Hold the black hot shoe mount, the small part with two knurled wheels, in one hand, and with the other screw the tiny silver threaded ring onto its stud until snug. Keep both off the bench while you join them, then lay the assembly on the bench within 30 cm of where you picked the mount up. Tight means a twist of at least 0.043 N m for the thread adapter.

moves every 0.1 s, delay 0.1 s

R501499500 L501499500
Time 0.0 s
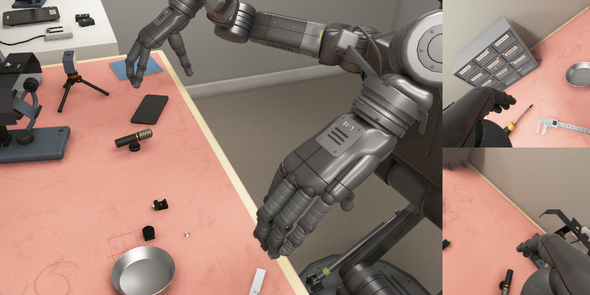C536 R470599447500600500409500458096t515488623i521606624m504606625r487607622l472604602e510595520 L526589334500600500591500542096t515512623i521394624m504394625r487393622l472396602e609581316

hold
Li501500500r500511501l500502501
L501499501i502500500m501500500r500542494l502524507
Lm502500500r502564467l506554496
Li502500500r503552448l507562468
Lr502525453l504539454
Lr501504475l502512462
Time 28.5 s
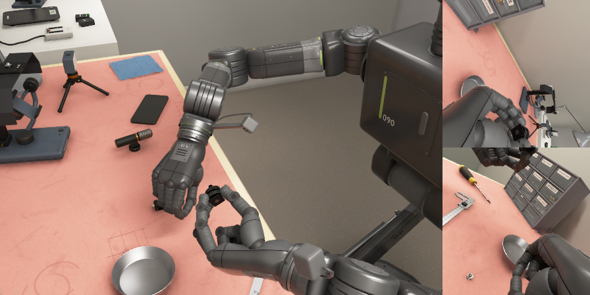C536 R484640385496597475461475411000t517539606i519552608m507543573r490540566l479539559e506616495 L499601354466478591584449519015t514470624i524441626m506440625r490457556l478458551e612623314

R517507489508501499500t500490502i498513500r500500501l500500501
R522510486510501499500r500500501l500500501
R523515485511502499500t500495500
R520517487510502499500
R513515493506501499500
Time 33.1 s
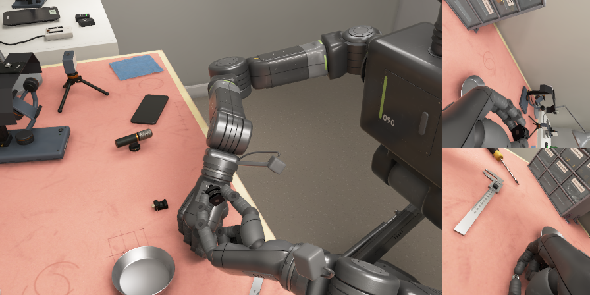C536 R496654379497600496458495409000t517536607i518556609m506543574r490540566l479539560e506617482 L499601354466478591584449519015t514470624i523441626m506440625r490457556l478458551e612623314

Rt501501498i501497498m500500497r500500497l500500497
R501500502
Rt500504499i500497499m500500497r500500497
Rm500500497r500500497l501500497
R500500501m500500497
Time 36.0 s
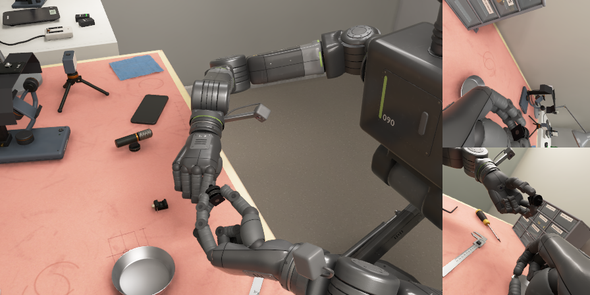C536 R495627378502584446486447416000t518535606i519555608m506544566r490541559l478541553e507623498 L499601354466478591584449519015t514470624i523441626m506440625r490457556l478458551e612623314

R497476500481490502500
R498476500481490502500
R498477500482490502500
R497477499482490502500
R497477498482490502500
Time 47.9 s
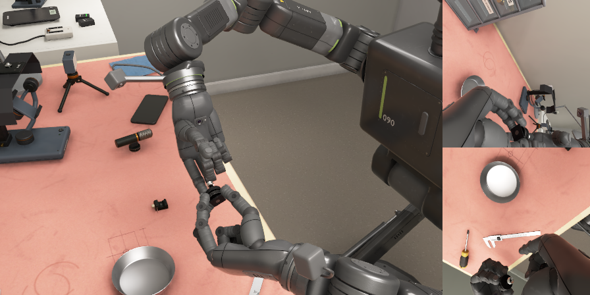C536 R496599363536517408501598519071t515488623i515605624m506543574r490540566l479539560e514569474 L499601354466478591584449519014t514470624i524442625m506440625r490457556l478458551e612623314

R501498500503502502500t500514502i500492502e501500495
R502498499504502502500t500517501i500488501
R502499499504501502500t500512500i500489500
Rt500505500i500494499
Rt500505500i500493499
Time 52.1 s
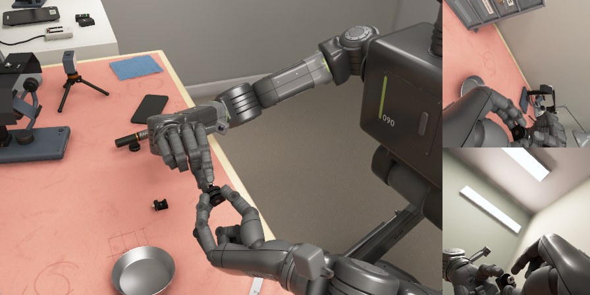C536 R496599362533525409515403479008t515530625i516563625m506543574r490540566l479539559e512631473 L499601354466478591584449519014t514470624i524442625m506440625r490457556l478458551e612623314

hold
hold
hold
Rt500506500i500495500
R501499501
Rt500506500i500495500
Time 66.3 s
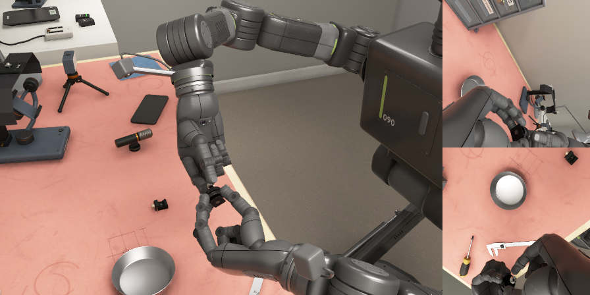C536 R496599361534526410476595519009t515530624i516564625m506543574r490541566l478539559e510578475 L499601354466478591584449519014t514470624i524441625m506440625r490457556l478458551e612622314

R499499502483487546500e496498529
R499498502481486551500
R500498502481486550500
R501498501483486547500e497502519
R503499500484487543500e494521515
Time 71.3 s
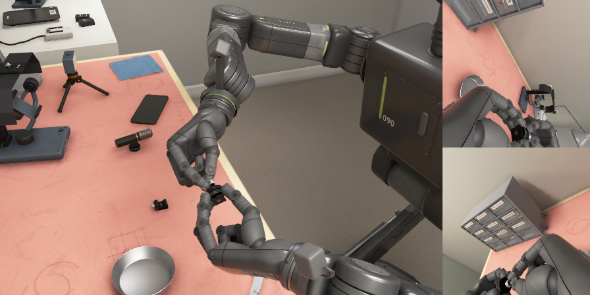C536 R496599361533527409408530475000t510548622i518549624m506543570r490540562l479539556e506586489 L500600354466477591584449518015t514471624i522441626m506440625r490457556l478458551e612622314

Rm500500497l500501498
R502497501501500499500m500500497r500501497l500500498
R502497501500500500500m500500497l500500498
Rm500500497r500501497l500501498
R501499501500500500500l500501498 L501499501500500500500
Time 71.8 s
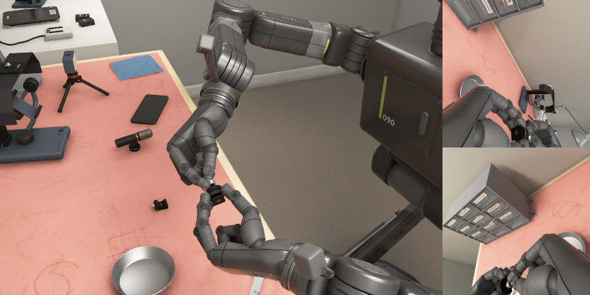C536 R496599362533527410410538479000t510549621i518549624m506544565r490541558l478540553e507584489 L500600354466477591584449518015t514471624i522441626m506440625r490457556l478458551e612622314

Rm500501498r500501498
Rl500501499
Rr500501499 L500499502
Rm500501499r500501499
hold
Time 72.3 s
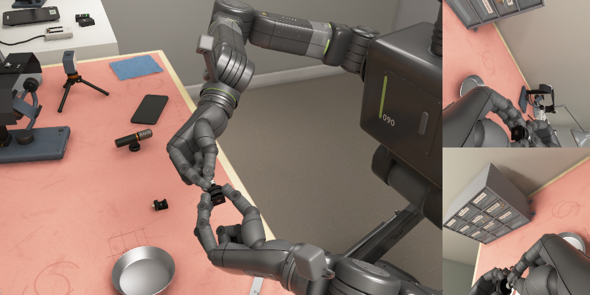C536 R496599362533528410410538479000t510549621i518548623m506545563r490542556l478542551e507584488 L500600354467477591584449518015t514471624i522441626m506440625r490457556l478458551e613623314

Rt506500500i500497499m500500501r500500501l500500501
Rt505490502i498507501m500499505l501498503
Rt505480503i497517502m500499508r500498506l501499505
Rt505478504i497519502m500501507r500498509l500498504
Rt506477504i498516502m500501504l500499503
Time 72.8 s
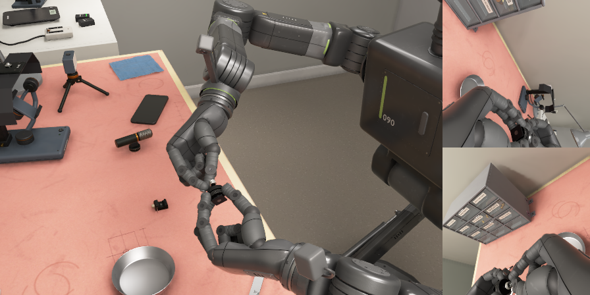C536 R495600362533528410410538479000t511543621i516557625m506544569r490541560l479540555e507584489 L500600354467477591584449518015t514471624i522441626m506440625r490457556l478458551e613623314

R502497501t505481503m500500502l500500502
Rt505487501r500500502l501500502
Rt501498500m500499501
Rt499504500m500499501l500500502
hold
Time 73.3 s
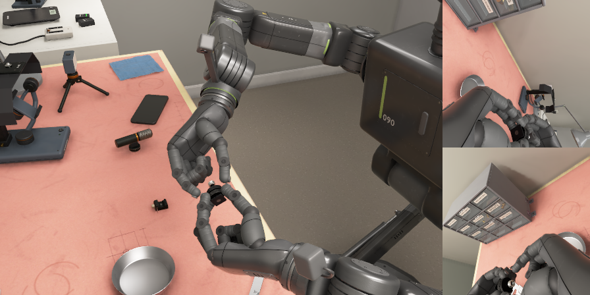C536 R496599362533528410410538479018t516522625i515567626m506544573r490540566l479540558e507584489 L500600354466477591584449518015t515471624i522441626m506440625r490457556l478458551e612623314

Rt499504500m500500501l500500501
Rm500500501 Lt502475491
hold
Rl500499501
hold
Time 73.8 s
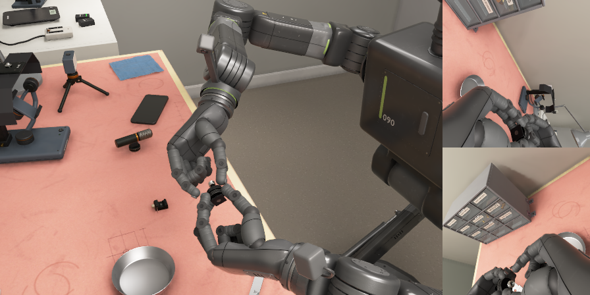C536 R496599362533528410410538479015t515526625i515567626m506544574r490540566l478540559e507584489 L500600354466477591584449518015t514470624i522441626m506440625r490457556l478458551e612622314

hold
hold
R503498503498498506500t500501500i500499500
R504497504495496513500t500506499i501494499r500500499l501500499
R504497503492494521500t500503500i500497500r499500500l501500500
R502498502489491528500t500504499i500496499r500500499l501500499
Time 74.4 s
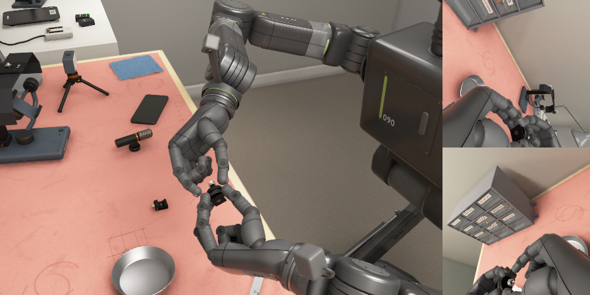C536 R497599362533528410407527474010t515529624i516564625m506544574r490540566l479539560e506587491 L500600354466477591584449518015t514470624i522441626m506440625r490457556l478458551e612622314

R501499501486488538500t499499500i499501500r500500501
R500499501483486545500t500499500r501500500
R501498501481485550500r500500501
R500498502481484551500
R500499502481485551500r499500500l500500501
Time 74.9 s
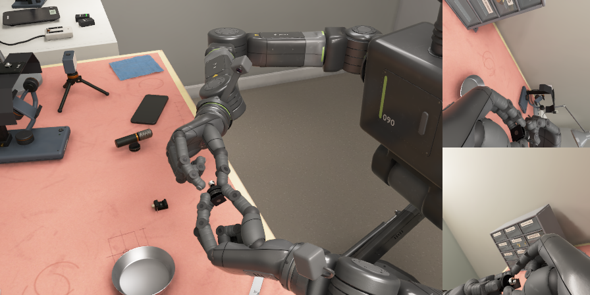C536 R497598362534528410418462457010t515529624i515564625m506544574r491540566l479539559e505606493 L500600354466477591584449518015t514470624i522441626m506440625r490457556l478458551e612622314

R500499502481485551500
R500500501480484552500
R500499501480484552500
R501500501481484551500
R502499502482484549500
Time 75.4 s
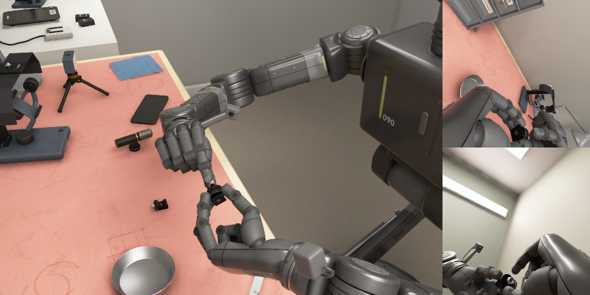C536 R497598362533528410502404471010t515529624i515564625m506544574r490540566l479539560e509625477 L500600354466477591584449518015t514470624i522441626m506440625r490457556l478458551e613622314

R503498502484486543500
R503498502487489534500
R502498503493493520500
hold
hold
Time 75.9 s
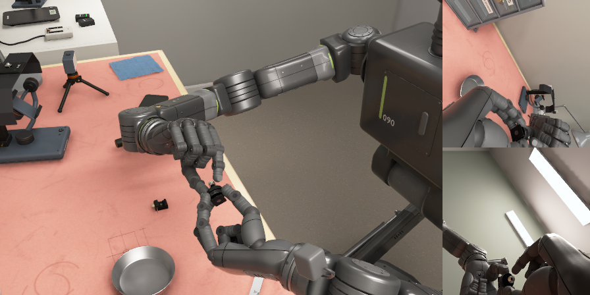C536 R497598362533528410557418495010t515529624i515564625m506544574r490540566l479539560e511617464 L500600354466477591584449518015t514470624i522441626m506440625r490457556l478458551e613622314

hold
hold
R502498500t500505500i501496500
R502498499
hold
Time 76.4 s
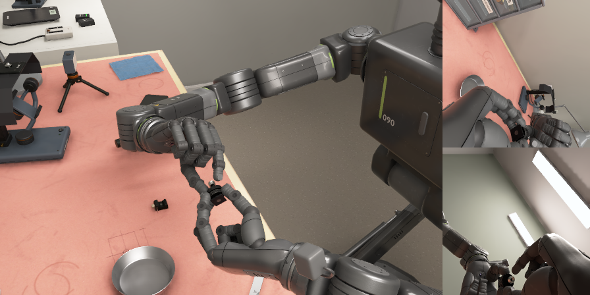C536 R497598362533528410557418496007t515531624i516563625m506544574r490540566l479539560e511616464 L500600354466477591584449518015t514470624i522441626m506440625r490457556l478458551e613622314

Rt500504500i500496500
Rt500504500i500496500
R501498502i500496500
Rt499499500i500496500
R501498502500500499500t500503499i500498499
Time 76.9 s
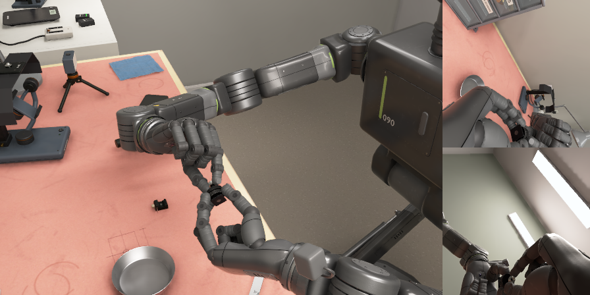C536 R497598362533528410557418496001t515535625i516558625m506544574r490540566l479539560e511616463 L500600354466477591584449518015t514470624i522441626m506440625r490457556l478458551e613622314

R501499502502503492500t500508498i501494498m500500499r500500498l500500498
R501499501506506483500t501513496i501492497m500500497r500500497
R501499502509508473500t501513496i501491497l501500497
R501498502511510467500t502512496i502490496m500500497r500500497l501501497
R501499501513511464500m500500497r500500497
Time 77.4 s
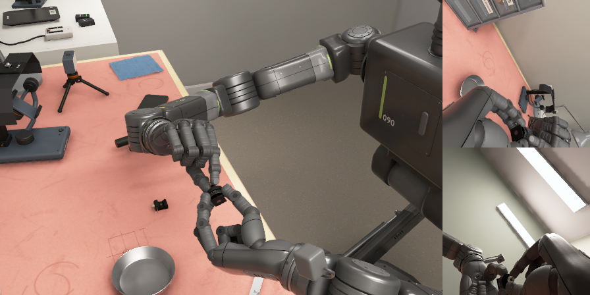C536 R497598362533528410539409486000t514537624i516556625m506544572r490540564l479539558e510621470 L500600354466477591584449518015t513470624i522441626m506440625r490457556l478458551e613622314

R501499501513512464500t504511497m500500497r500500497l501500498
R501500501513512463500i501492497m500500497r500500497l500500498 Lt504476491i499512495m500511494
R502499501513512463500
R502499501513511463500t505511496i501493498m500500497r500501497l500500498
R502499501513511463500
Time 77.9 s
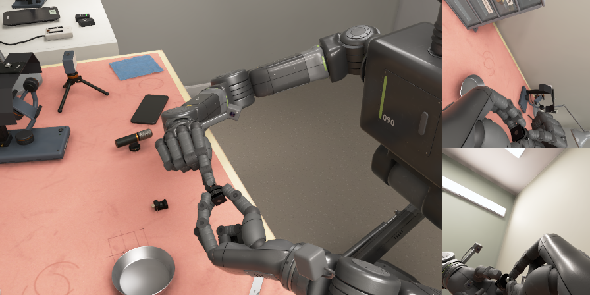C536 R497598362533528410475411463000t513538624i516554624m507544568r490540560l479540554e508626485 L500600354467477591584449518015t514471624i524442625m506440625r490457556l478458551e613623314

R502498501513511463500m500500497r500501498l500501498
R502498501513512463500
R502498501514512464500t505509497m500501497r500501498
R502499501514511464500
R502498500514511464500i501491497r500501499l500501499e501441498
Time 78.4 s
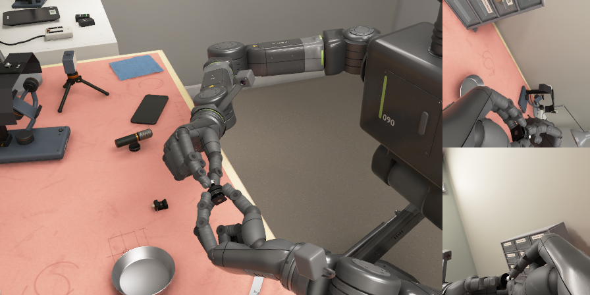C536 R497598362533528410422454458000t514539623i516556625m507545564r490541557l478541552e505609493 L500600354467477591584449518015t514471624i524442625m507440625r490457556l478458551e613623314

R502498500513511464500
R502497500512510469500
R502498501510507476500r500501499
R501497500506504486500
hold
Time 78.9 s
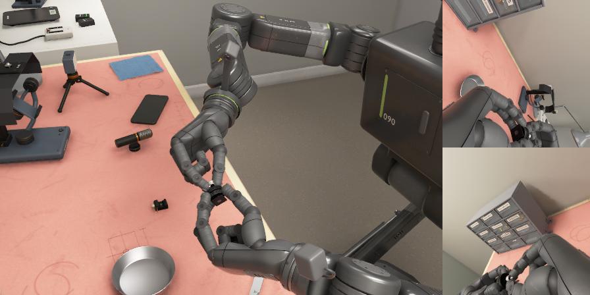C536 R497599362533528410406514470000t515539623i516555625m507545562r490542556l478542551e506585491 L500600354466477591584449518015t515470624i524442625m507440625r490457556l478458551e613622314

R501497500t504505499i501495498 Li497513495m499510495
Rt504507498i501494498
Ri501493497
Rt502505499i501496499
Rt500501500i500500501
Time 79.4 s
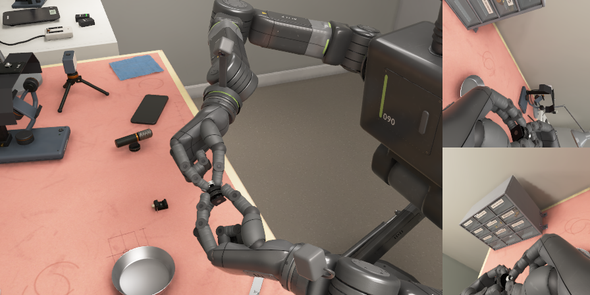C536 R497599362533529410406517471000t515538624i516555625m507545563r490543556l478542551e507584491 L500600354466477591584449518015t515470624i523442625m506440625r490457556l478458551e613622314

Rt500499500i500501500
Rt500499499i499501499
Rt501498499i500502499
Rt501498500i500503500
Rt501495500i499505500m500499504r500500503l500499503
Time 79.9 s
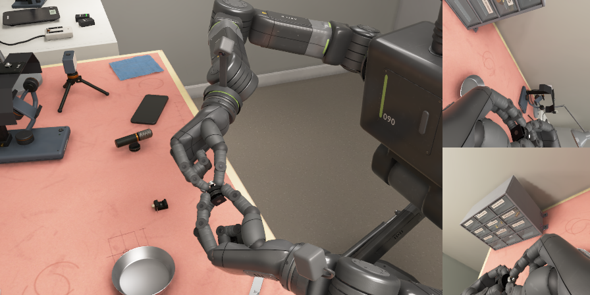C536 R497599362533529410406517471002t514535623i516558625m507545562r490543556l478542551e507584491 L500600354466477591584449518015t515470624i523442625m506440625r490457556l478458551e613622314

Rt501494501r500499503
Rt500496500i499503500m500499508r500498507l501498506
Rm500500505r500499504l501499504
Rm499501504r500500504l500500503
Rm499500502r500500503l500500502
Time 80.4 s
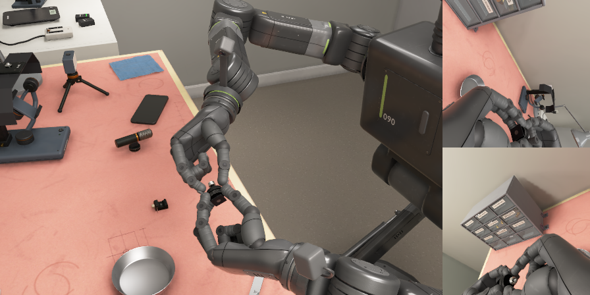C536 R497598362533529410406516471008t515530624i515563625m507544570r490541562l478540556e507584490 L500600354466477591584449518015t515470624i523442625m506440625r490457556l478458551e613622314

R501498502499499503500m500500502
R501497502497497509500m500500502e499505502
R501497501494495516500m500500502r500500502l501500501
R500498501491493522500m500500502
R500499501489491529500r500499501
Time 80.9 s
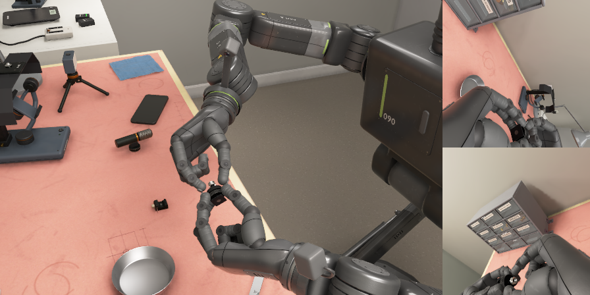C536 R497598361533529410406504467009t515530624i515563625m506544572r490541565l478539558e506587491 L500600354466477591584449518015t515470624i523442625m506440625r490457556l478458551e613622314

R500498502486488538500l500500501
R500498502483486544500
R500499502482485546500
R500499501483485546500
R501499501483486546500
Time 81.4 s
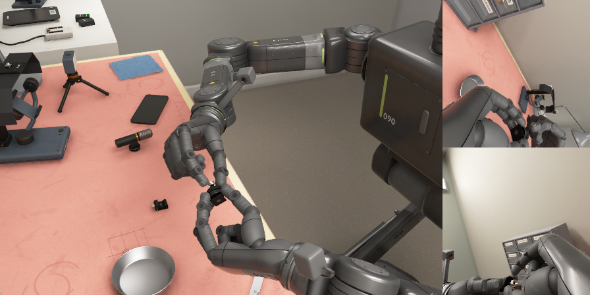C536 R497597361534529410438435456008t515530624i515563625m506544574r490540566l479539560e506617490 L500600354466477591584449518015t515470624i523442625m506440625r490457556l478458551e613622315

R501500501482486547500e510540469
R501500502482485546500
R500500502483485546500
R501497502483485546500
R503498502485486542500
